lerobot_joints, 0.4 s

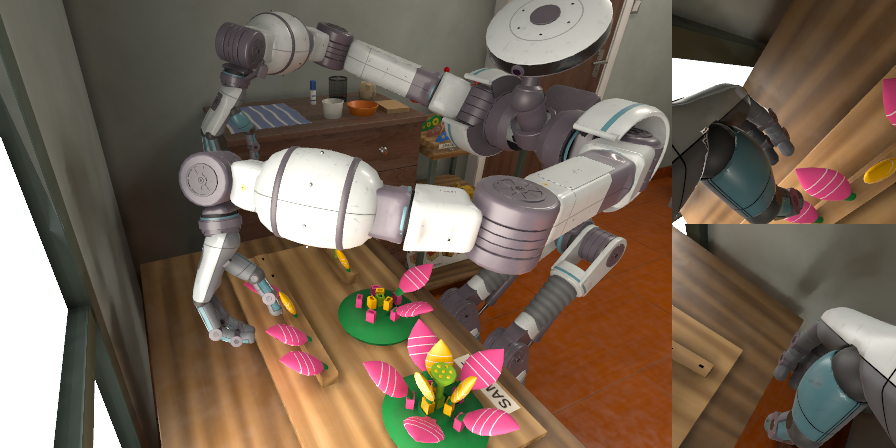R joints 152 48 -104 91 97 -83 42, 789 -261 247, -36 1 -93, 93 0 -36, 40, tips 21 28 153, 33 88 154, 9 88 154. L joints 128 18 -87 59 72 -104 21, 892 142 120, -52 44 -73, -81 3 59, 40, tips 21 -28 154, 34 -88 155, 9 -88 154. Torso joints 291. Base. Camera 1037 692 633, -40 -76 -50, -89 46 2
{"right_j1.pos": 152.2, "right_j2.pos": 48.4, "right_j3.pos": -104.5, "right_j4.pos": 91.2, "right_j5.pos": 96.9, "right_j6.pos": -83.3, "right_j7.pos": 41.9, "right_grip.pos": 33, "right_thumb_x.pos": 21.3, "right_thumb_y.pos": 28.0, "right_thumb_z.pos": 153.5, "right_index_x.pos": 33.4, "right_index_y.pos": 88.0, "right_index_z.pos": 154.4, "right_middle_x.pos": 9.3, "right_middle_y.pos": 88.2, "right_middle_z.pos": 154.5, "left_j1.pos": 128.3, "left_j2.pos": 18.3, "left_j3.pos": -86.8, "left_j4.pos": 59.0, "left_j5.pos": 72.1, "left_j6.pos": -103.9, "left_j7.pos": 20.9, "left_grip.pos": 34, "left_thumb_x.pos": 21.5, "left_thumb_y.pos": -27.7, "left_thumb_z.pos": 153.7, "left_index_x.pos": 33.6, "left_index_y.pos": -88.3, "left_index_z.pos": 154.5, "left_middle_x.pos": 8.7, "left_middle_y.pos": -88.4, "left_middle_z.pos": 154.2, "t1.pos": 291.1, "forward.pos": 0.0, "left.pos": 0.0, "turn_left.pos": 0.0}

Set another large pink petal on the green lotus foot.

{"right_j1.pos": 151.6, "right_j2.pos": 48.4, "right_j3.pos": -104.4, "right_j4.pos": 89.2, "right_j5.pos": 95.6, "right_j6.pos": -82.9, "right_j7.pos": 41.4, "right_grip.pos": 34, "right_thumb_x.pos": 21.8, "right_thumb_y.pos": 27.2, "right_thumb_z.pos": 153.5, "right_index_x.pos": 33.4, "right_index_y.pos": 88.1, "right_index_z.pos": 154.3, "right_middle_x.pos": 9.3, "right_middle_y.pos": 88.3, "right_middle_z.pos": 154.5, "left_j1.pos": 126.8, "left_j2.pos": 18.1, "left_j3.pos": -86.7, "left_j4.pos": 59.2, "left_j5.pos": 71.1, "left_j6.pos": -102.7, "left_j7.pos": 21.4, "left_grip.pos": 34, "left_thumb_x.pos": 21.6, "left_thumb_y.pos": -28.0, "left_thumb_z.pos": 154.0, "left_index_x.pos": 33.6, "left_index_y.pos": -87.9, "left_index_z.pos": 153.7, "left_middle_x.pos": 8.7, "left_middle_y.pos": -88.5, "left_middle_z.pos": 154.2, "t1.pos": 291.2, "forward.pos": 0.0, "left.pos": 0.1, "turn_left.pos": 0.0}
